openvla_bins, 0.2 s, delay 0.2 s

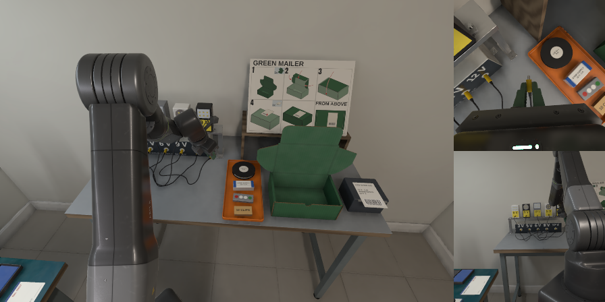R -64 18 910, 27 51 82, 75 41 -51, 11. Base. Head -47 39. Camera 696, 0 -78 -63

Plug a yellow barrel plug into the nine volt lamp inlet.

119 111 124 128 97 103 0 128 128 128 128 128
